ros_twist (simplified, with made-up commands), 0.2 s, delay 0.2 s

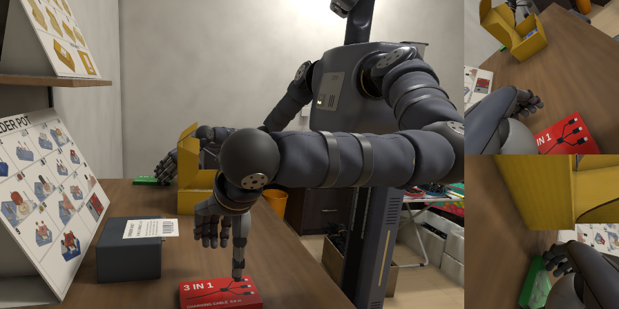R 607 -202 798, 65 -15 -74, 28 96 5, 68, tips 16 5 124, 22 90 125, 4 87 125, -12 83 121, -27 85 110. L 512 413 856, 0 -1 -100, -8 100 -1, 81, tips 15 1 124, 21 -94 126, 4 -95 125, -12 -95 122, -28 -96 107. Base. Camera 621 859 1133, -23 -95 -22, -97 22 5

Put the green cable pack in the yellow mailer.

right_twist: {linear: {x: 0.000, y: 0.000, z: 0.000}, angular: {x: 0.00, y: 0.00, z: 0.00}}
right_gripper: {position: 0.054}
right_thumb: {thumb_x: 0.000, thumb_y: 0.000, thumb_z: 0.000}
right_index: {index_x: 0.000, index_y: 0.000, index_z: 0.000}
right_middle: {middle_x: 0.000, middle_y: 0.000, middle_z: 0.000}
right_ring: {ring_x: 0.000, ring_y: 0.000, ring_z: 0.000}
right_little: {little_x: 0.000, little_y: 0.000, little_z: 0.000}
left_twist: {linear: {x: -0.002, y: 0.001, z: 0.000}, angular: {x: 0.00, y: 0.00, z: 0.00}}
left_gripper: {position: 0.081}
left_thumb: {thumb_x: 0.000, thumb_y: 0.000, thumb_z: 0.000}
left_index: {index_x: 0.000, index_y: 0.000, index_z: 0.000}
left_middle: {middle_x: 0.000, middle_y: 0.000, middle_z: 0.000}
left_ring: {ring_x: 0.000, ring_y: 0.000, ring_z: 0.000}
left_little: {little_x: 0.000, little_y: 0.000, little_z: 0.000}
cmd_vel: {linear: {x: 0.000, y: 0.000}, angular: {z: 0.00}}
